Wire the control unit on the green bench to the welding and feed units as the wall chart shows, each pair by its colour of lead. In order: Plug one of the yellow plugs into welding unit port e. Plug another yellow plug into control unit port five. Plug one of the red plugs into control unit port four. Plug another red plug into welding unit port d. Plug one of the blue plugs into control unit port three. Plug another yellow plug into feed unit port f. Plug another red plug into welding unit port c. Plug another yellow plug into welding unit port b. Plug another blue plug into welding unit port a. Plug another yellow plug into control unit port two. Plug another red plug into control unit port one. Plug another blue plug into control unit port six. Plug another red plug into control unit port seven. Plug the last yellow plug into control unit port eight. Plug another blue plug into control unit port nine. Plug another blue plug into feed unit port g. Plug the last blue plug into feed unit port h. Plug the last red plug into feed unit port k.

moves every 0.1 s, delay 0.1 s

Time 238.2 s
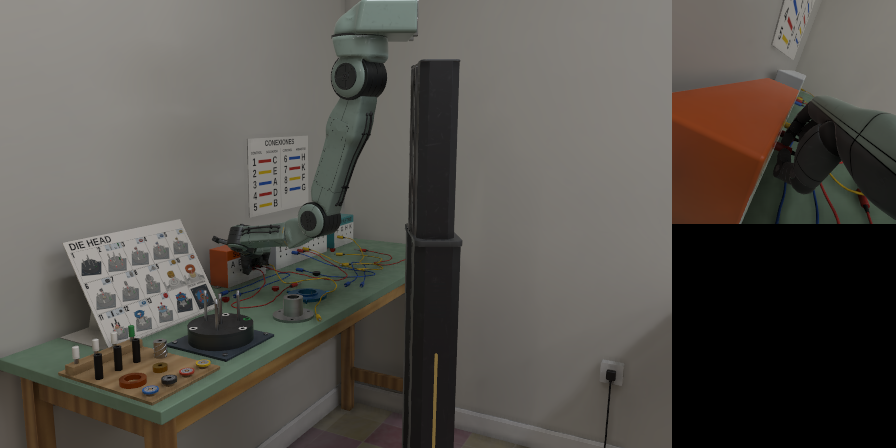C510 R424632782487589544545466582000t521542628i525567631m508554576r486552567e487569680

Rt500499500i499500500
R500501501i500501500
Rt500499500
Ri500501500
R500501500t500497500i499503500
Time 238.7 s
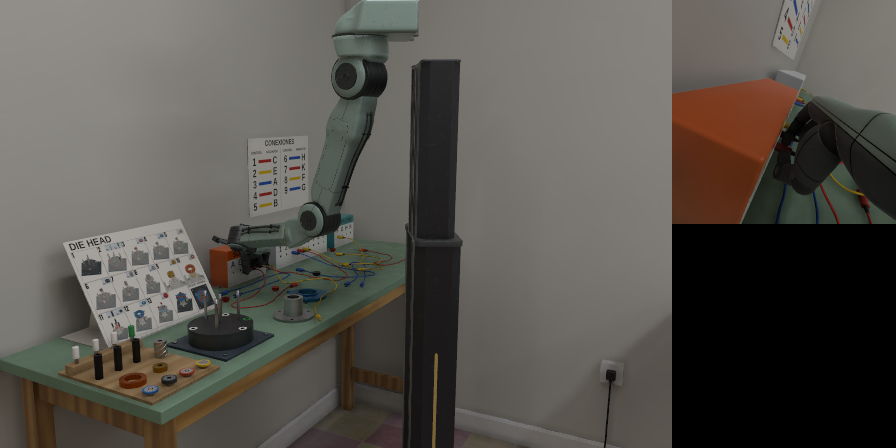C510 R424632782487589544545466582002t521540628i525568632m508554576r486552567e487569680

Rt501493500i499509499m500499504r500499503
Rt501492500i499510498m500498508r500499506
Rt501497500i499505499m500498509r500499506
R501498499t501501500m500499508r500499507
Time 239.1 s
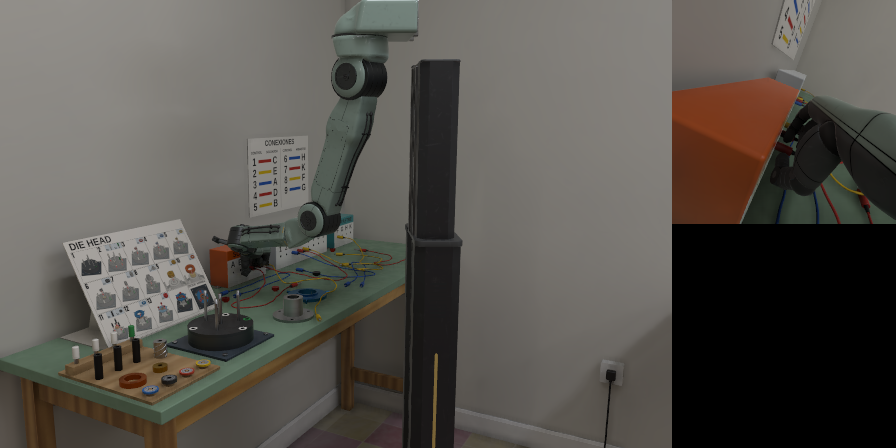C510 R424632782487589544545466582013t522533628i523578630m508552583r486551573e487569680

R506489496t500504500m500500506r500499505
R513479493i500499500r500498505
R518475490
R518479489
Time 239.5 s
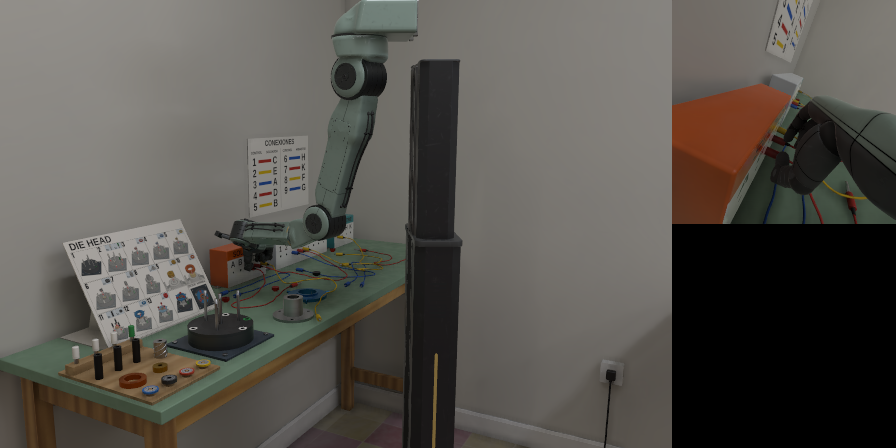C510 R429625779487589544545466583009t522536628i523577630m508552589r486548579e494571675

R511488494
R503497499
hold
hold
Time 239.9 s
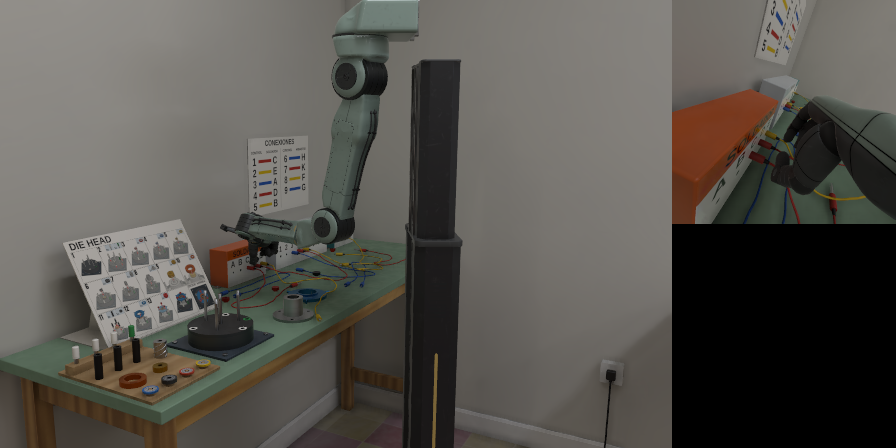C510 R432622777487589544545466582009t522536628i523576630m508552589r486548579e497572673

hold
hold
R512498507t500499500i500501500
R524498516500499500500
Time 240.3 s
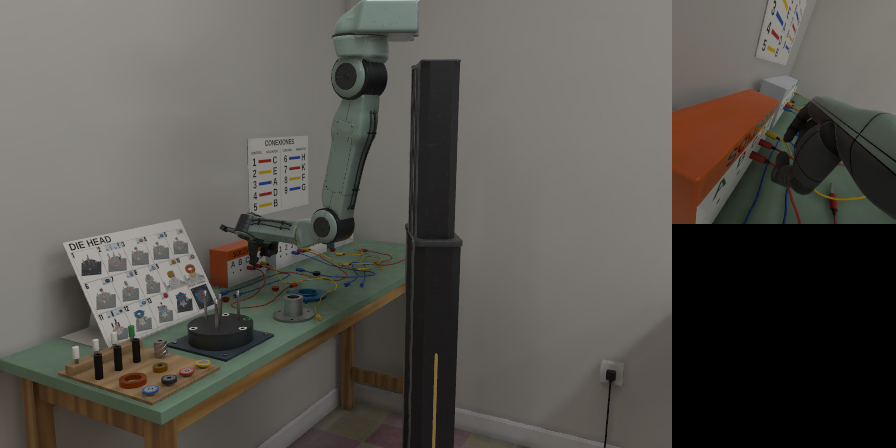C510 R434622779487589544545466582009t522536628i523577630m508552589r486548579e498572673

R534497524498496501500
R540496529497494503500
R543495529496493503500
R541495528496492502500
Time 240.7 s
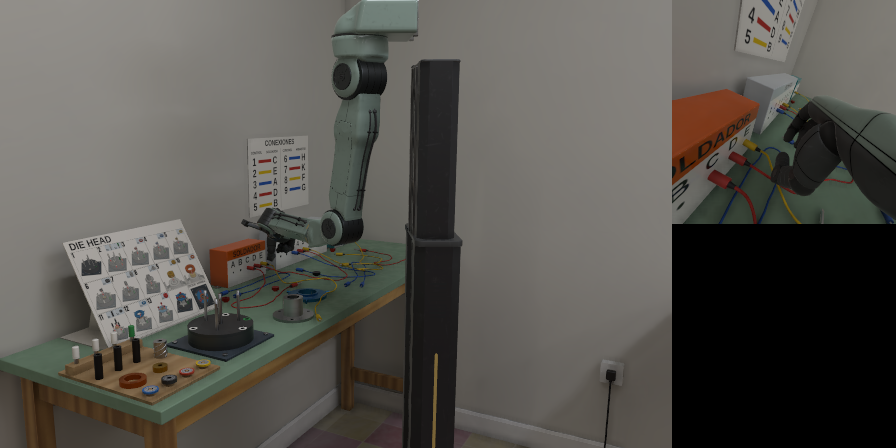C510 R450620790481590538539471587010t522536628i523577630m508552589r486548579e505573672

R538496526496492502500
R534497524496493502500
R532496523497494502500
R532496522497493501500
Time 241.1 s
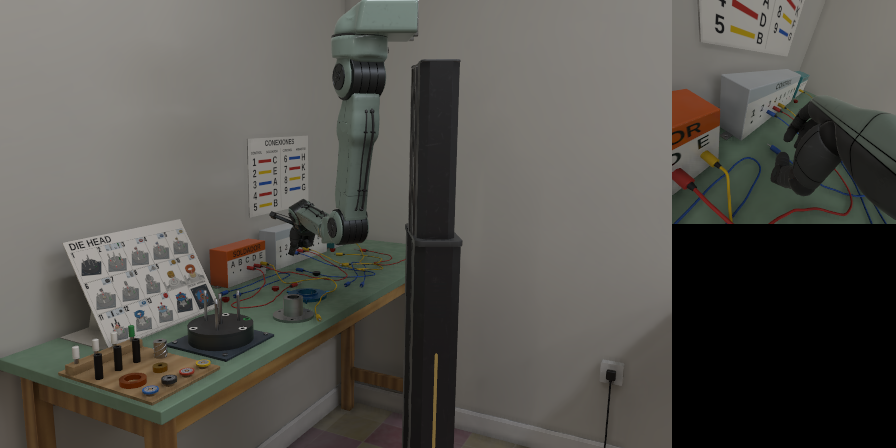C510 R465619801474592530529478593010t522535628i523577630m508552589r486548579e508573675

R532496522496493501500
R532496523495493501500
R534497524495492501500
R536496527495491501500
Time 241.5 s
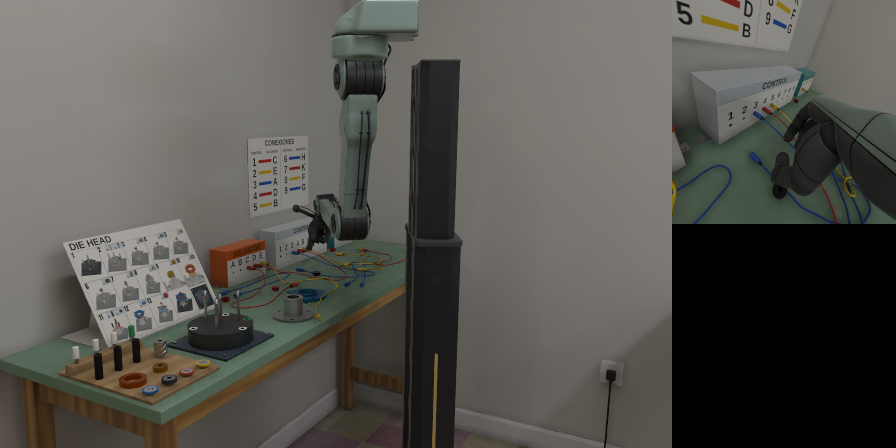C510 R480617811469593520518485597010t522535628i523577630m508552589r486548579e510572685

R539496528495491501500
R542495530494491501500
R544495531494491500500
R543495531495492500500
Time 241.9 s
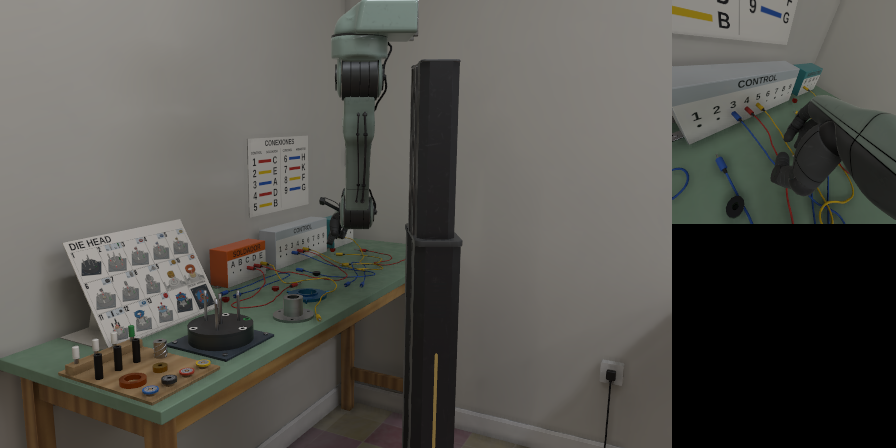C510 R498616823466594507504494600010t522535628i523577630m508552589r486548579e516565703

R539496528496493500500
R536496525497494499500
R530497521498497499500
R523497516
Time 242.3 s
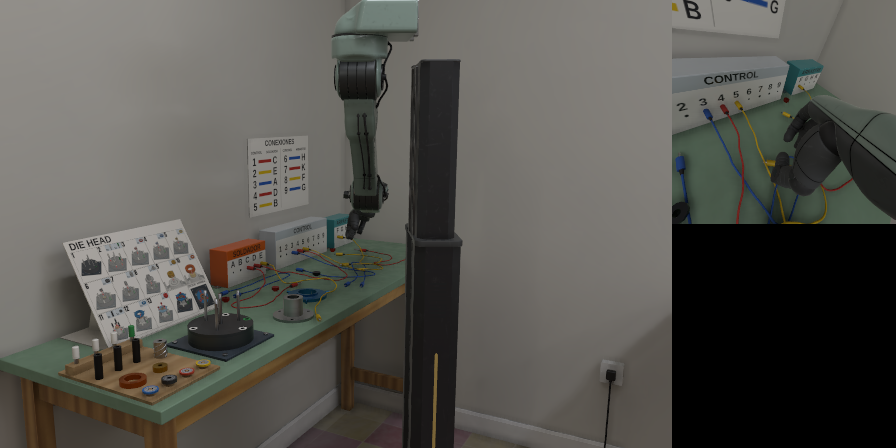C510 R514614834465594499496500600010t522535628i523577630m508552589r486548579e525554721

R513498508
hold
R500500500
R499500500500500500500
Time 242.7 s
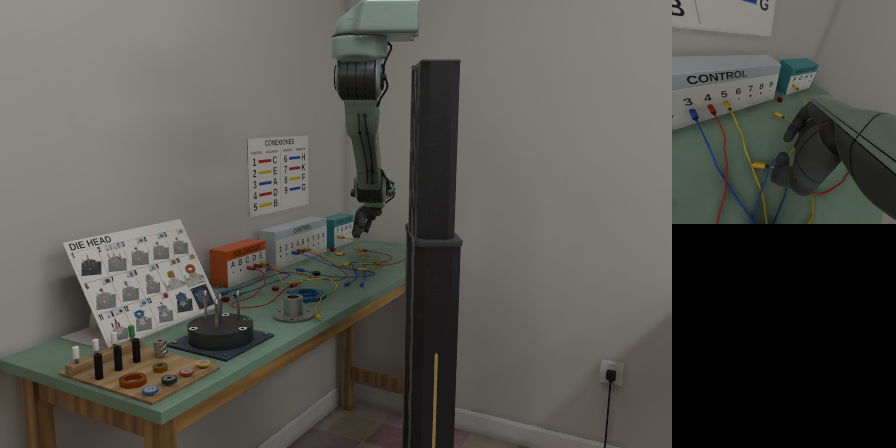C510 R517614837466594499496500600010t522535628i523577630m508552589r486548579e527551724

hold
hold
hold
hold
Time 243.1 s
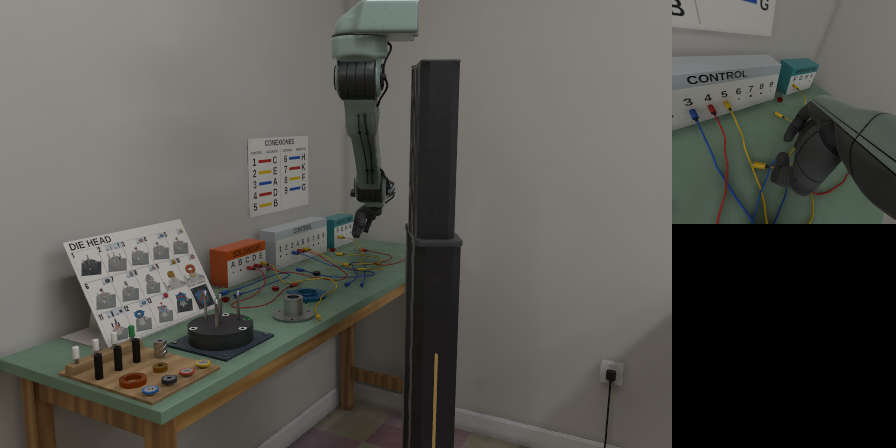C510 R517614837466594499496500600010t522535628i523577630m508552589r486548579e527551724

R500502499
R500508499e500508500
R500517500e500517500
R500523500e500521500
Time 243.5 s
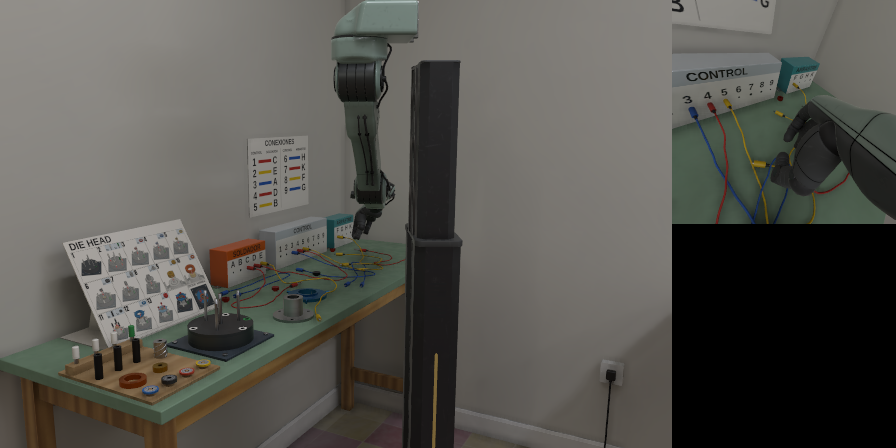C510 R517618836466594498496500600010t522535628i523577630m508552589r486548579e527555724

R500524501e500520501
R500522500e500520500
R500520499e500520500
R500518499e500520499
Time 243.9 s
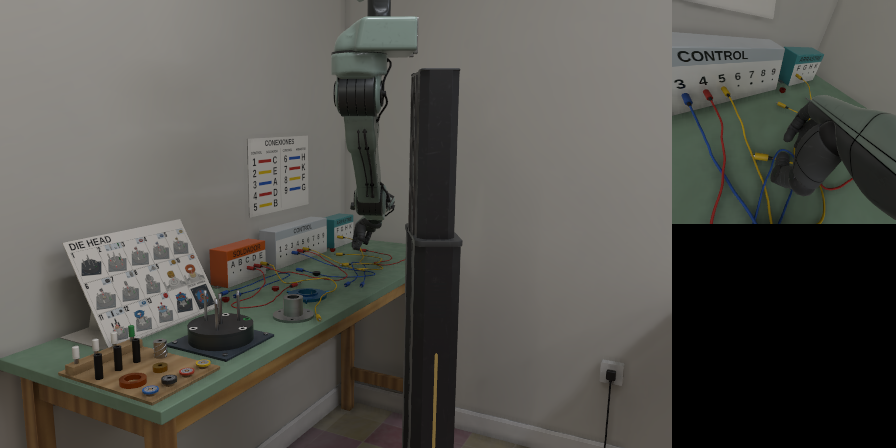C510 R517628837466594499496500600010t522535628i523577630m508552589r486548579e527564724

R500512500e500520499
hold
hold
hold
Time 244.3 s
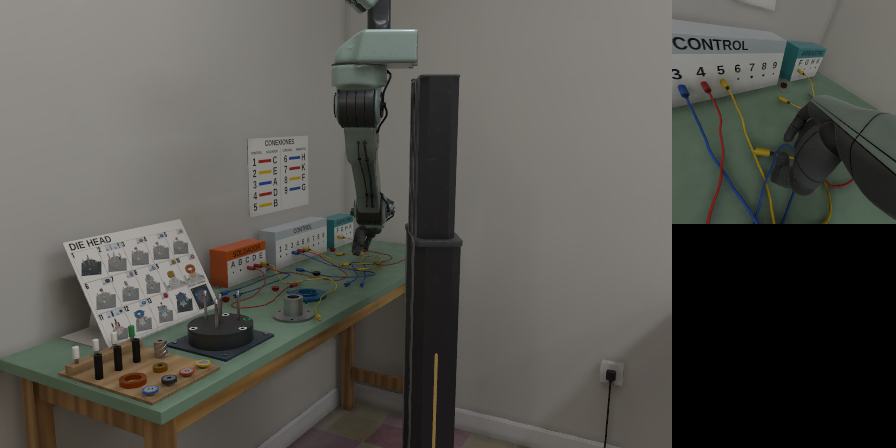C510 R517631837466594499496500600010t522535628i523577630m508552589r486548579e527569724

hold
hold
R500491499
R500484499
R500496499
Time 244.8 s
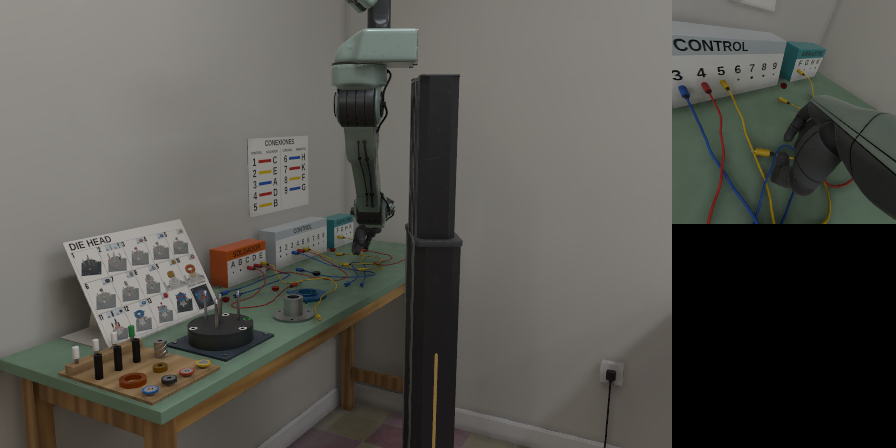C510 R517629837465594499496500600010t522535628i523577630m508552589r486548579e526569723

R500512499
R500512500
hold
hold
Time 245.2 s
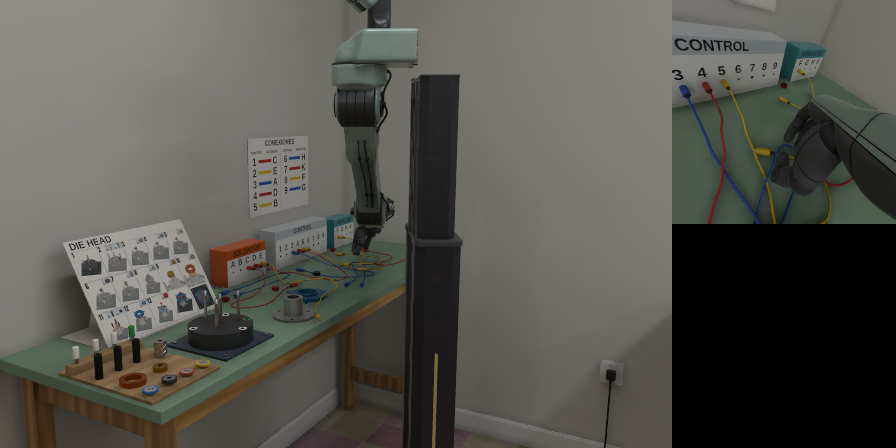C510 R517631836466594499496500600010t522535628i523577630m508552589r486548579e527569723

hold
R500500499
hold
hold
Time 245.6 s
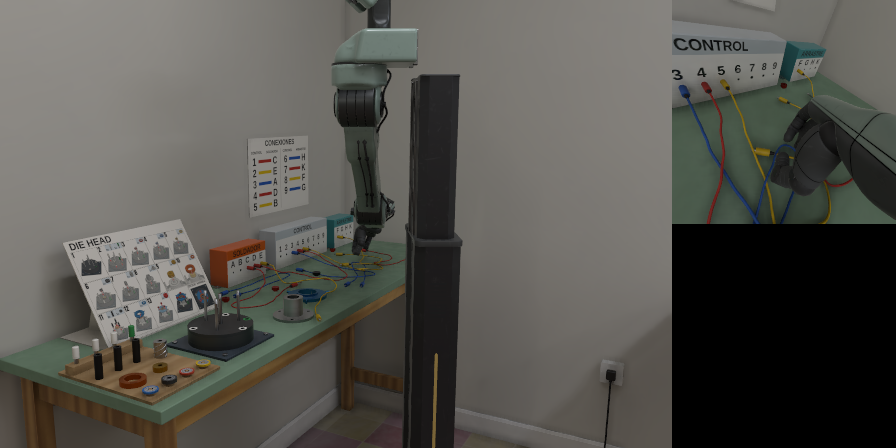C510 R517631836466594499496500600010t522535628i523577630m508552589r486548579e527569723

hold
R500500502500495499500
R499499505500489499500
R499499507500488500500
